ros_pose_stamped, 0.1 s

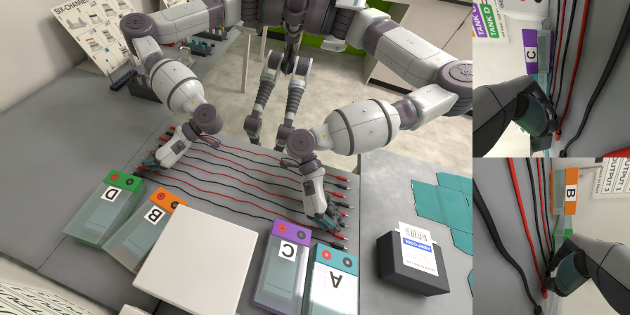R 824 -307 17, 5 -82 -57, 100 0 9, 6, tips 21 39 153, 24 77 155, 9 54 93. L 825 320 17, 6 82 -57, -100 3 -6, 5, tips 21 -40 153, 24 -76 155, 8 -54 93. Base. Camera 1173 101 632, -60 -17 -78, -33 94 4
right_pose: {position: {x: 0.8238, y: -0.3069, z: 0.0168}, orientation: {x: 0.639, y: 0.613, z: -0.300, w: 0.356}}
right_gripper: {position: 0.0059}
right_thumb: {thumb_x: 0.0209, thumb_y: 0.0393, thumb_z: 0.1530}
right_index: {index_x: 0.0236, index_y: 0.0767, index_z: 0.1547}
right_middle: {middle_x: 0.0087, middle_y: 0.0544, middle_z: 0.0931}
left_pose: {position: {x: 0.8251, y: 0.3197, z: 0.0169}, orientation: {x: -0.627, y: 0.625, z: 0.305, w: 0.351}}
left_gripper: {position: 0.0050}
left_thumb: {thumb_x: 0.0214, thumb_y: -0.0397, thumb_z: 0.1533}
left_index: {index_x: 0.0237, index_y: -0.0758, index_z: 0.1545}
left_middle: {middle_x: 0.0082, middle_y: -0.0543, middle_z: 0.0929}
base: {forward: 0.0000, left: 0.0000, turn_left: 0.000}

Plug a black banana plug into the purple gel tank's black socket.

right_pose: {position: {x: 0.8241, y: -0.3073, z: 0.0147}, orientation: {x: 0.639, y: 0.613, z: -0.299, w: 0.355}}
right_gripper: {position: 0.0002}
right_thumb: {thumb_x: 0.0219, thumb_y: 0.0433, thumb_z: 0.1530}
right_index: {index_x: 0.0236, index_y: 0.0728, index_z: 0.1547}
right_middle: {middle_x: 0.0086, middle_y: 0.0543, middle_z: 0.0931}
left_pose: {position: {x: 0.8256, y: 0.3196, z: 0.0160}, orientation: {x: -0.628, y: 0.624, z: 0.305, w: 0.351}}
left_gripper: {position: 0.0000}
left_thumb: {thumb_x: 0.0214, thumb_y: -0.0446, thumb_z: 0.1533}
left_index: {index_x: 0.0237, index_y: -0.0728, index_z: 0.1545}
left_middle: {middle_x: 0.0079, middle_y: -0.0543, middle_z: 0.0926}
base: {forward: 0.0001, left: 0.0000, turn_left: 0.000}
